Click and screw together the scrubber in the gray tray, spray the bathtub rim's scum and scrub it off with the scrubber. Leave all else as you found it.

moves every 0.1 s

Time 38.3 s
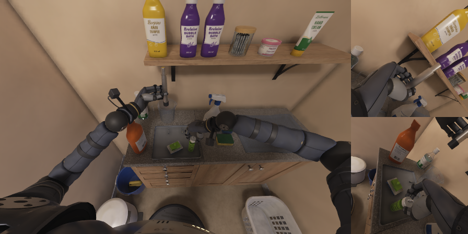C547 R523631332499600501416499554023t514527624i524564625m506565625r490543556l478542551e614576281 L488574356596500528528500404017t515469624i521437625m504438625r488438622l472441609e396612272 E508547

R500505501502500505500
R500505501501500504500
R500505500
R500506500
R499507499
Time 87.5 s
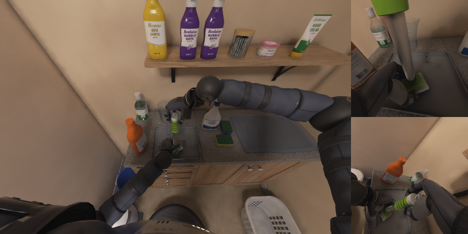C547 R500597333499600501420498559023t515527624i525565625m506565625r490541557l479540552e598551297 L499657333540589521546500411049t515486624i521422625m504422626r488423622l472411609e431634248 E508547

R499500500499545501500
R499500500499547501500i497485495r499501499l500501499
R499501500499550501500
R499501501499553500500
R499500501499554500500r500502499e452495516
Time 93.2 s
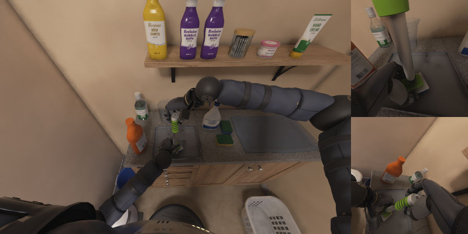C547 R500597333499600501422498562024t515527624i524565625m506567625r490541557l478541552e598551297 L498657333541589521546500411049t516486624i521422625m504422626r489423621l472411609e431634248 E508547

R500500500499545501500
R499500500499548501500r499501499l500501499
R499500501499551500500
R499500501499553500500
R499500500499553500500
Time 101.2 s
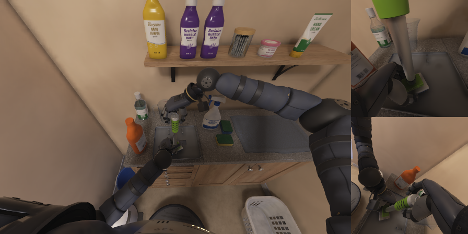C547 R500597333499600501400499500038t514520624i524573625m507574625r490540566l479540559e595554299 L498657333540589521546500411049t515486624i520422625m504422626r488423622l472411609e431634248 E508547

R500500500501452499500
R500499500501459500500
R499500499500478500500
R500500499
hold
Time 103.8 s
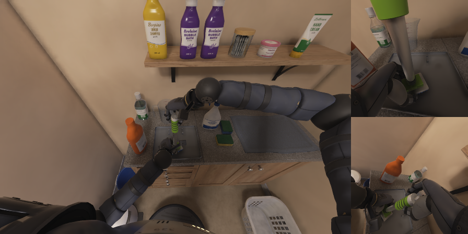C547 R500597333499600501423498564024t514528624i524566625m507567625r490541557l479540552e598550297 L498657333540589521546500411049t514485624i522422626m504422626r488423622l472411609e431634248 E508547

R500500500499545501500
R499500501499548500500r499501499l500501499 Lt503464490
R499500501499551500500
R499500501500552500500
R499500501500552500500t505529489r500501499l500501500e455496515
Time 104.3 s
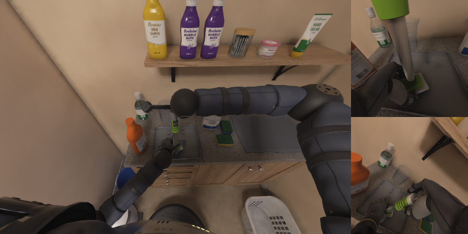C547 R500597333498600502503498600024t514528624i524566625m507567625r490542556l478541551e584547304 L498657333540589521546500411049t515485624i522422626m504422626r488423622l472411609e431634248 E508547

R500500500499537500500
R500500499499516499500
hold
R501500500500501500500
hold
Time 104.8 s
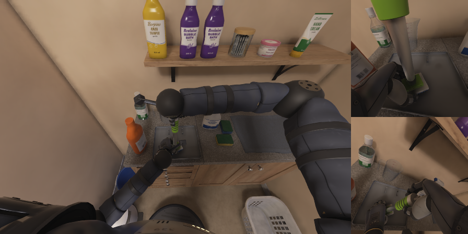C547 R500597333498600502527499596024t515527624i524566625m507567625r490543556l478542551e574546307 L498656333540589521546500411049t515485624i522422626m504422626r488423622l472411609e431634248 E508547

hold
Rt504527490i498487496m499486495
R500500500499499500500t501513497i499494499m500494498
R500500500499498500500t500499500i500501500m500501500
R500500500500494500500t500498500i500502500m500502500 Lt504464490i498521495
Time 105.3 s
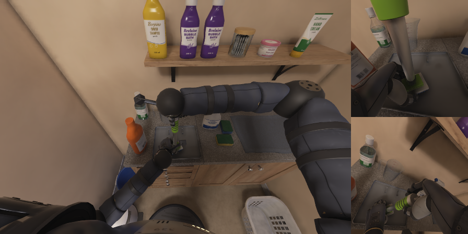C547 R499597333499600501524499597027t515526624i524567625m506568625r490543556l478542551e575546306 L498657333540589521546500411049t515485624i522422626m504422626r488423622l472411609e431634248 E508547

R500500500500478500500t500498500i500503500m500503500
R501501500500460499500t500497500i500504500m500504500
R502500500501451500500t500494500i500504500m500505500r500498502l500499501e543503485
R502500499501450500500t500495500r500498506l501498505
R500499500501452500500t500498500i500502500m500501500r500500505l500499503
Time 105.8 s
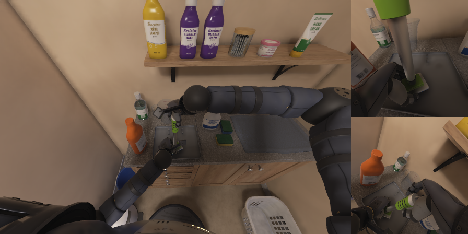C547 R500597333499600501451499587038t515520624i524572625m506574625r490541560l478540554e591548301 L498657333540589521546500411049t516486625i520422625m504422626r488423622l472411609e431634248 E508547

R499500500501454500500r500500503l501499505e523499488
R499500501501456500500r500500502l501499504
R500499501500458500500r500500502
R501499500500459500500r500500502l500499502
R500500500501459500500r500500502
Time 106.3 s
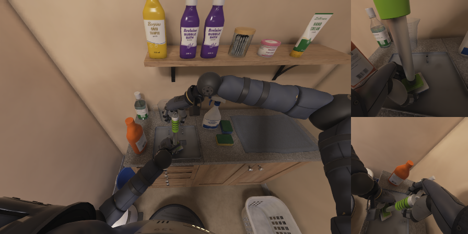C547 R500597333499600501404499526038t515520624i524573625m506573625r490541563l479539559e597550298 L498656333540589521546500411049t516486625i520422625m504422626r488423622l472411609e431634248 E508547

R499500500501458500500r500500502l500500501
R500500500500455500500r500500502
R500500500500453500500
R499500500501466500500r500499501 Lt501464490i500521496m500513497
R499500500501485500500
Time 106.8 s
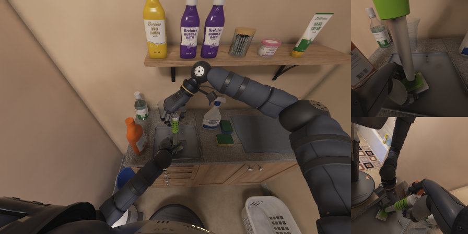C547 R500597333498600501409499458038t515520624i524573625m506573625r490540566l478539559e586558303 L499656333540589521546500411049t516486625i521422625m504422626r488424622l472411609e432634248 E508547

hold
hold
hold
hold
hold
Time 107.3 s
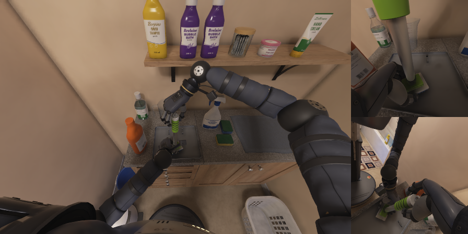C547 R500597333498600501410499457038t515520624i524573625m506573625r490540566l478539559e586559303 L498656333540589521546500411049t515486624i521422625m503422626r488423622l472411609e431634248 E508547

hold
R501500500
hold
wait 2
Rt500505500i499496500m500495500
hold
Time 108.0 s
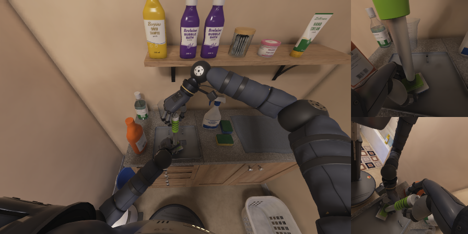C547 R500597333498600501410499457033t515523624i524571625m506571625r490540566l478539559e586559303 L498656333540589521546500411049t515486624i521422625m503422626r488423622l472411609e431634248 E508547

Rt500505500i500496500m500495500
Rt500504500i500496500m500495500
Rt500499500i500496500m500495500
Ri500496500m500501500
Ri500495500m500501500
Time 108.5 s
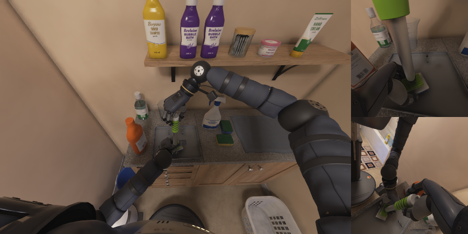C547 R500597333498600501410499457028t515523625i524565625m506567625r490540566l478539559e586559303 L498656333540589521546500411049t515486624i521422625m503422626r488423622l472411609e431634248 E508547

Ri500495500
Rt501511498i499497499m500494498r500500499
Rt502520495i499494498m500490497r500500497l501500497
Rt502525493i498491497m499489496
Rt502522494i499490497r500500497
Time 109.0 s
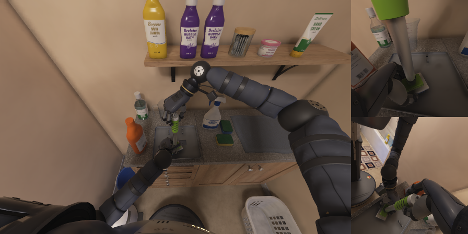C547 R500597333498600501410499457024t515526624i524565625m506565625r490540563l479539557e586559303 L498656333540589521546500411049t515486624i521422625m503422626r488423622l472411609e431634248 E508547

R500500500500508500500i498489496m499489496r500500497l501500498
R500500500500528500500m500489496l501501498
R500500500499543500500r500500497l500500498
R501500499499545501500t502522494r500500497l500500498e526484488
R500500500500543501500
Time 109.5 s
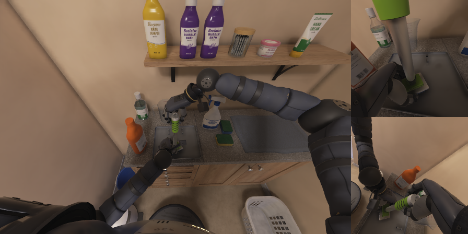C547 R500597333499600501401499516024t514526624i523564625m506565625r490540559l479539554e595555299 L498657333540589521546500411049t515485624i521422625m503422626r488423622l472411609e431634248 E508547

R499500500500542501500t503525492i499488496m500488496r500501498l500501498
R499500499499542501500t504528490i499486496m500487495e503490498
R500500500499542501500t504531489i498485495m499485494r500501498
R500500501499544501500m499485494r499501499l500501499
R499501501499545501500
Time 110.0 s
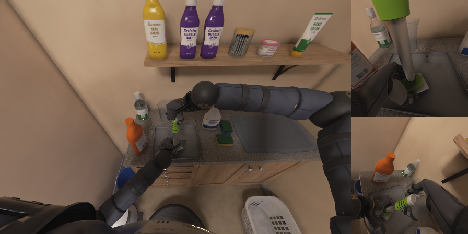C547 R500597333499600501441498581023t514526624i524564625m506565625r490541557l478541552e596549298 L498657333540589521546500411049t515486624i521422625m503422626r488423622l472411609e431634248 E508547

R499501500499548501500r500501499l500501499
R499500500499551500500e462492516
R499501500499552500500
R499501501500547500500r499502499
R500500500500529500500
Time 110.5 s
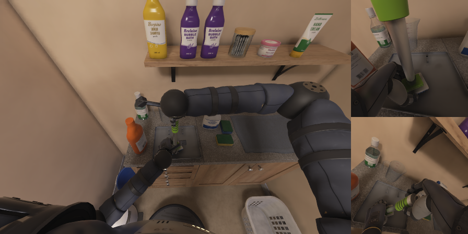C547 R500597333498600502523498597023t514526624i524564625m506565625r490543556l478542551e577547306 L499657333540589521546500411049t515486624i521422625m503422626r488423622l472411609e432634248 E508547

hold
Rt504526491i498487496m500487495
Rt503521494i498489497m500489496
hold
Ri498489496
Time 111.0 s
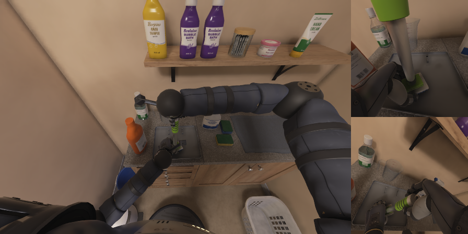C547 R500597333498600502527499596024t514526624i523564625m506565625r489543556l478542551e575547306 L498657333540589521546500411049t515486624i521422625m503422626r488423622l472411609e431634248 E508547

hold
R499500499
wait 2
Ri499490497m499490496
Rt502510498i499495499m500495499
R500500500499499500500t500499500i500501500m501500500
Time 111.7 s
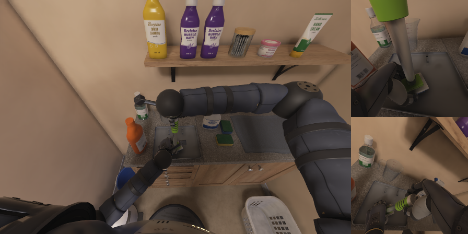C547 R499597333498600502527499596024t514525624i524564625m506565625r489543556l478542551e574547307 L498657333540589521546500411049t515486624i521422625m503422626r488423622l472411609e431634248 E508547

Rt500498500i500502500m500502500
R500501500500495500500t500498500i500503500m500503500
R500501500501478500500t500497500i500503500m500504500
R501500500501460499500t500495500i500506500m500506500r500498502l500499502e537497489
R502500500500452499500t500497500m500505500r500499504l501498503
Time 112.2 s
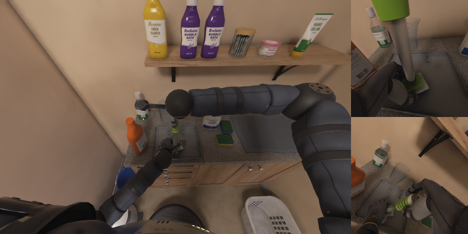C547 R500597333499600501495499600034t514521625i524569625m506570625r490543556l478541551e583547304 L499656333541589521546500411049t515486624i521422625m503422626r488423622l472411609e432634248 E508547

R501499499500451500500r500498507l501498505
R500499500501451500500t501501500
R499500500501452500500i500501500r500500503e526498487
R500500501501455500500r500500502l500500502
R500498501501457501500r500500502
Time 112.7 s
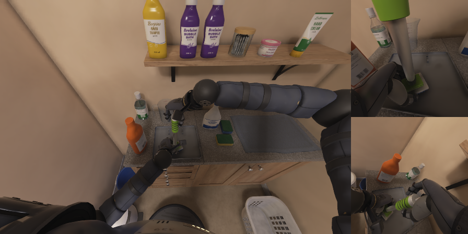C547 R500597333500600501420499560038t515520624i524573625m506573625r490541563l478539557e597547298 L498656333540589521546500411049t515485624i521422625m503422626r488423622l472411609e431634248 E508547

R500499501500458501500l500500502
R500500501500459500500r500500502
R500500501501458499500l501500501
R500500500501454500500r500499501l501500501
R499500500500456500500r500499501
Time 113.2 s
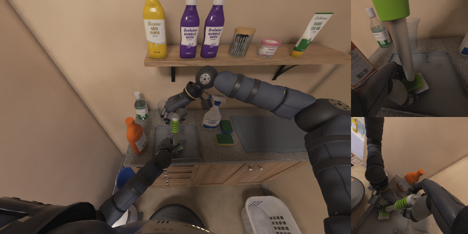C547 R500597333499600501401499485038t515520624i524573625m506573625r490541565l479539559e592556301 L498656333540589521546500411049t515485624i521422625m503422626r488423622l472411609e431634248 E508547

R499500500500473500500
R500500500501490500500
R501500499
hold
Rt500505500i500495500m500495500
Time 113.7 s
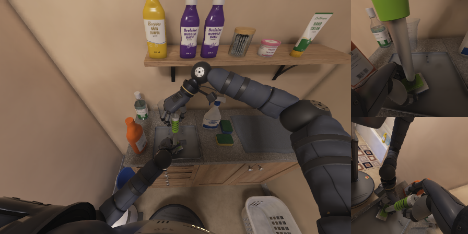C547 R499597333498600501408499461038t515520624i524573625m506573625r490540566l479539559e587558303 L498656333540589521546500411049t515485624i521422625m503422626r488423622l472411609e431634248 E508547

hold
Rt500505500i500495500m500495500
Rt500501500i500495500m500495500
Rt500499500i500495500m500495500
Ri500494500m500499500
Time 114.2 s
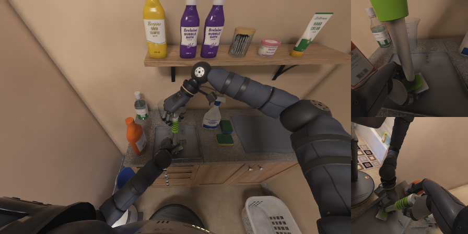C547 R499597333498600501408499461028t515523625i524566626m506566626r490540566l479539559e587558303 L498656333540589521546500411049t515485624i521422625m503422626r488423622l472411609e431634248 E508547

Ri500494500
Rt500508499i499497499m500496499
Rt501520495i499493497m500491497r500500497l500500498
Rt502521495m500491497
R500500500500505500500t502522494i498490497m499490496r500500497l501500497
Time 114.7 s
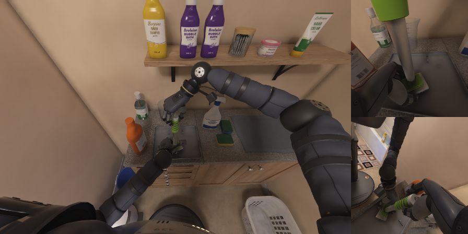C547 R499597333498600502407499462025t515525624i524564625m507565625r490540564l479539557e587558303 L498656333540589521546500411049t515485624i521422625m503422626r488423622l472411609e431634248 E508547

R500500501499523500500t502523493i498489496m499489495r500500497
R501500500499540500500l501501498
R501500499500545501500t503524493r500500497l500500498
R500499499500543501500t503527491i498488496m500488495r500500497l500500498e518478491
R499499500499542501500t503529490i498486496m500487495l500500498
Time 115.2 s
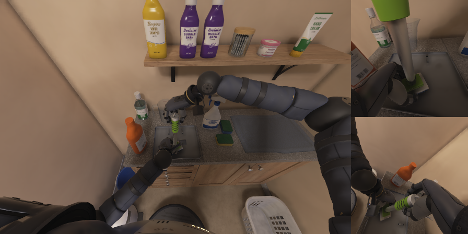C547 R500597333499600502405499531024t515525624i524563625m506565625r490540560l479540554e597552298 L498656333540589521546500411049t515485624i521422625m503422626r488423622l472411609e431634248 E508547

R499500500499541501500t504531489i498485495m499485494r500501497l500501498e503488498
R499500500499541501500l500501498
R500500500499543501500
R500500500499546501500
R499500500500548500500r500501499l500501499
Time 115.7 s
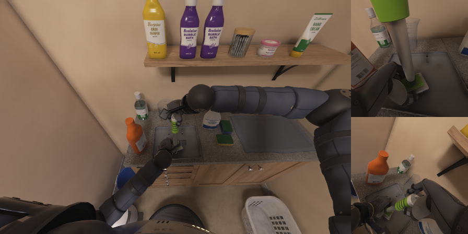C547 R500597333498600501456498590023t515526624i525563625m506565625r490541557l478541552e594548300 L498657333540589521546500411049t515485624i521422625m503422626r488423622l472411609e431634248 E508547

R499500501500550500500
R499500500499551500500e455496516
R499500500499548500500r500502499
R500499500499530500500
R500499499499511500500
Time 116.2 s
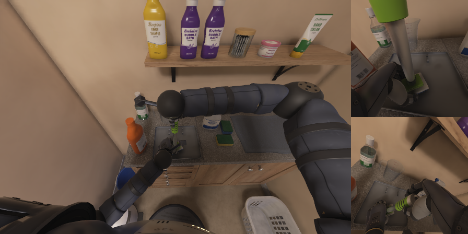C547 R500598333498600502527499596023t515526624i525563625m506565625r490543556l478542551e576547306 L499657333541589521546500411049t515485624i521422625m503422626r488423622l472411609e432634248 E508547

hold
hold
hold
hold
hold
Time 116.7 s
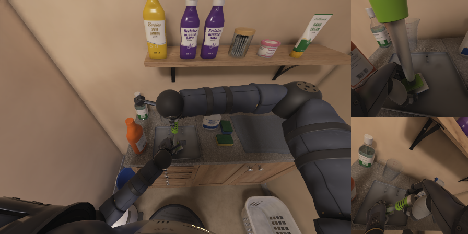C547 R499598333498600501527499596023t515526624i525563625m506565625r490543556l478542551e574547306 L498657333540589521546500411049t515485624i521422625m503422626r488423622l472411609e431634248 E508547

R500499500
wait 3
Rt502516496i498492498m500492497
R500499500500499500500t500501500i500499500m500499500
Rt500499500i500501500m500501500
R500499499500495500500t500498500i500503500m500503500
R500500499500479500500t500497500i500504500m500504500e519497495
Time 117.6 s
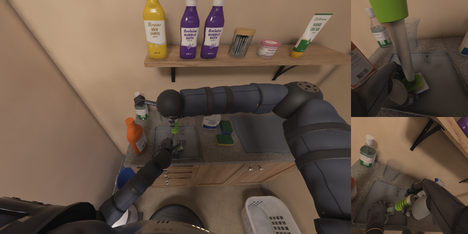C547 R499597333499600501524499597028t515523625i525565626m506567625r490543556l478542551e575547306 L498657333540589521546500411049t515485624i521422625m503422626r488423622l472411609e431634248 E508547

R501500500500462500500t500494500i500508500m500507500r500499502l500499501
R502500500500454499500t500496500i499507500r500497503l500500503
R501500500501452500500t500499500r500498506l500499503e537505485
R500500500501452500500i499501500m501501500r500499504l501498506
R500500500501453500500
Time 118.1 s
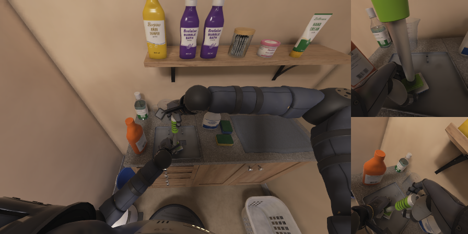C547 R499597333499600501447499585039t515519625i524574626m506573625r490541561l478540555e593548300 L498657333540589521546500411049t515485624i521422625m503422626r488423622l472411609e431634248 E508547

R500500500500455500500t500501500r500500502l500500503e519498490
R500500500500458500500l500500502
R500499501501460500500r500500502
R500500501500459500500r500500502
R500500501500457500500r500500502
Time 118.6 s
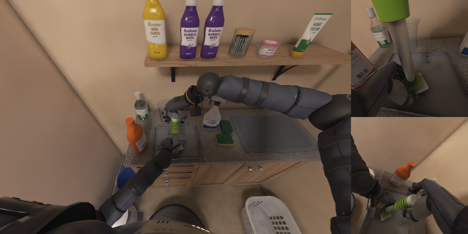C547 R500597333499600501403499522038t515520625i524573626m507573625r490540564l478539559e597551298 L498657333540589521546500411049t515485624i521422625m503422626r488423622l472411609e431634248 E508547

R500500500501455500500r500500502
R499500499501460500500
R499500500500477500500
R500500500500493500500
hold
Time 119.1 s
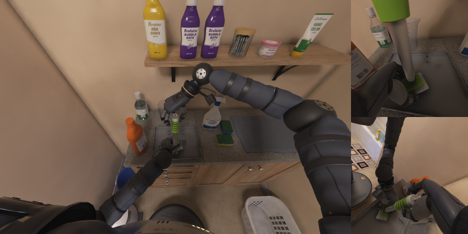C547 R500597333498600501405499470038t515520625i524573626m507573625r490540566l478539559e589558302 L499657333540589521546500411049t515485624i521422625m503422626r488423622l472411609e432634248 E508547

hold
hold
hold
R500501501
hold
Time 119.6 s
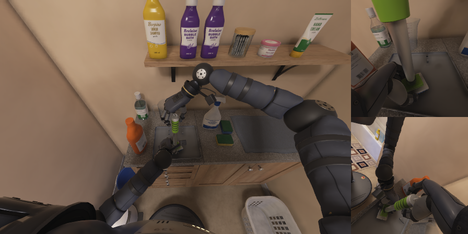C547 R500597333499600501405499470038t515520625i524573626m507573625r490540566l478539559e589558302 L498657333540589521546500411049t515485624i521422625m503422626r488423622l472411609e431634248 E508547

hold
hold
Rt500506500i500494500m500495500
hold
Rt500506500i500494500m500494500
Rt500506500i500494500m500494500
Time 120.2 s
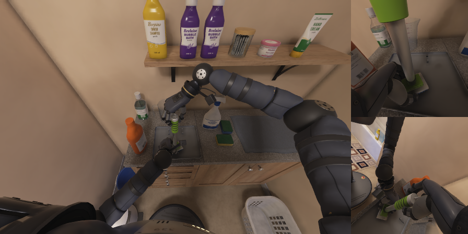C547 R500597333499600501405499470028t515525625i524567626m507568626r490540566l478539559e589558302 L498657333540589521546500411049t515485624i521422625m503422626r488423622l472411609e431634248 E508547

Rt500500499i500498500m500494500
Rt500505499i500497499m500498499
Rt501518495i499492497m499494497r500500498l501500499
Rt503530490i498487496m499490495r500500497l501500497
R500500500500505500500t504534488i498484495m499486494
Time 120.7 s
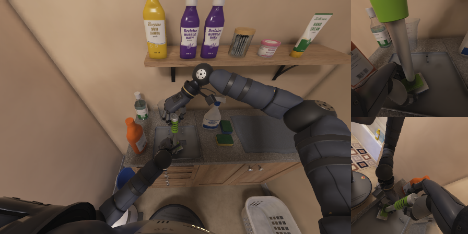C547 R500597333499600501404499471024t515527624i524566625m506566625r490540563l479539557e589558302 L498657333540589521546500411049t515485624i521422625m503422626r488423622l472411609e431634248 E508547

R500500500500518500500t503532488r500500497l501500497e514493494
R501500500500529500500t504531488r500500497
R501500499500532501500l500500498
R500500499500527501500r500500497l500500498e513486493
R500500500499515501500
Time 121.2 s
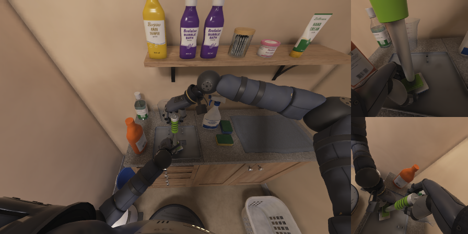C547 R500597333499600502401498517023t514527624i525565625m506566625r491540559l479539554e596552298 L498657333540589521546500411049t515485624i521422625m503422626r488423622l472411609e431634248 E508547

Rr499501497l500501498
R500500500500501500500
hold
Rt505531488i497483494r500501499l500501499
R500500500500503500500
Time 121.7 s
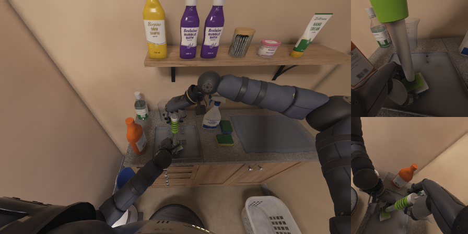C547 R500597333498600501402498519023t514527624i525565625m506566625r490541557l478541552e597551298 L498657333540589521546500411049t515485624i521422625m503422626r488423622l472411609e431634248 E508547

R500500501500511500500
R500500501500518500500t506531488r500501499l500501499
R500500500499520500500
R499500499499521500500
R500500500500521500500
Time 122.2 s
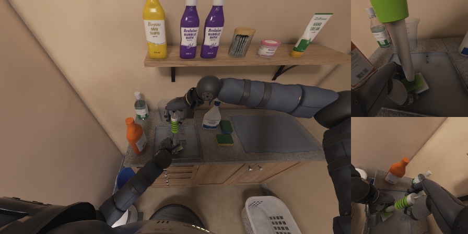C547 R500597333499600501414498550023t515527624i525565625m506566625r490542556l478542551e598547297 L498657333540589521546500411049t515485624i521422625m503422626r488423622l472411609e431634248 E508547

R500500500500521500500
R500500500500521501500e497491501
R499500500500521501500 Lt504464490i499521495m502514496
R499500500499521500500
R500500500499521500500
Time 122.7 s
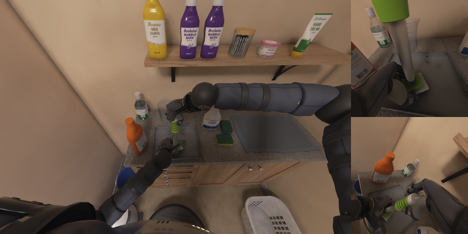C547 R500598333499600501439498579023t511528624i525564625m506567625r490542556l478542551e596544298 L498657333540589520545500411049t515486624i521422625m505422626r488423622l472411609e431634248 E508547

R500500500500521500500t510531488i496484494m499484493r500501500
R500500500500518500500
R500500500500510500500t513531488
hold
R500500500500499500500t515531488 L500500500500500500500
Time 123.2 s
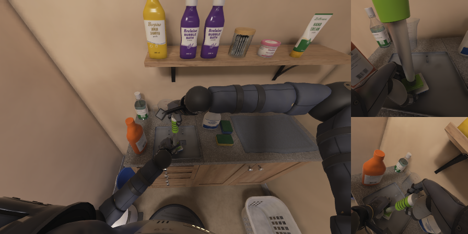C547 R500598333499600502455498589023t510528624i524564625m506567625r490543556l478542551e592544300 L498657333541589520545500411049t514486624i521422625m505422626r488423622l472411609e431634248 E508547

hold
hold
hold
hold
R500500501500508500500t515532487 Lt506464490m500514496
R501500501500515500500
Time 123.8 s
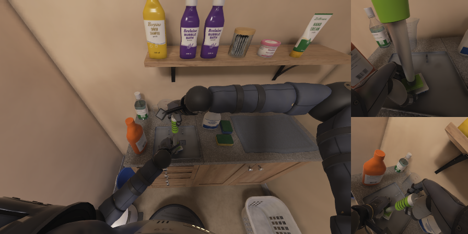C547 R500598333499600502457498590023t511528624i524564625m506566625r490543556l478542551e592544300 L498657333541589520544500410049t514486624i521422625m505422626r488422622l472411609e431634248 E508547

R500500500500512500500
hold
Rt516532487i496483494
hold
R500500500500502500500
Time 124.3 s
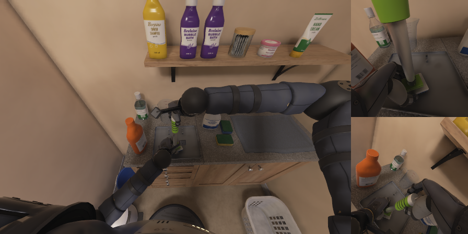C547 R500598333499600502466498594023t511528624i523565625m506566625r490543556l478542551e590543301 L498657333541589520544500410049t514486624i521422625m505422626r488422622l472411609e431634248 E508547

R500500500500506500500
R500500500500510500500 Lt508463490
R500500500500509500500
R500500501500507500500t518532487
R500500501500506500500
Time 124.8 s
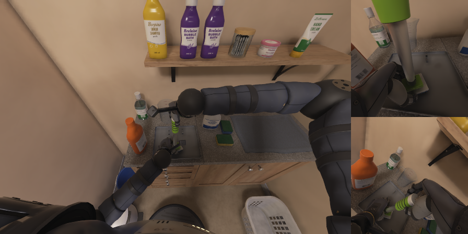C547 R500598333499600502476498597023t510527624i523564625m506567625r490543556l478542551e587543302 L498657333541589519544500410049t514486624i521422625m505422626r488422622l472411609e431634248 E508547

R500500500500506500500
R500500500500505500500
R500500500500499500500 L500500500500500500500
hold
Lt510463490i499520496m499514496r500504499
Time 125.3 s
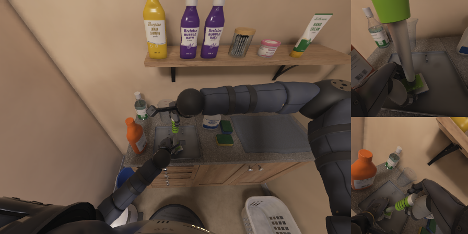C547 R500598333499600502477498597023t511527624i523564625m505566625r490543556l478542551e587543302 L498657333541589519542499409049t514486624i521422625m505422626r488422622l472411609e430633249 E508547

hold
hold
Rt513520494i498490497m500490496
Rt502503500i500498500m500498500
Rt500499500i500501500m500501500
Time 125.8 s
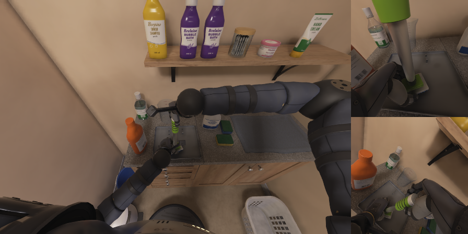C547 R500598333499600502477498597025t511526624i524564625m506567625r490543556l478542551e587543302 L498657333541589519543499410049t516486624i521422625m503422626r488423621l472411609e430633249 E508547

Rt500498500i500503500m500502500
Rt500497500i500505500m500503500
Rt501493500i500507500m500505500r500499501l500499501 Lt502463490i499521496m501511497
Rt502487500i500514500m500514499r500500503
Rt503481500i500520500m500524498r500498506l501498505
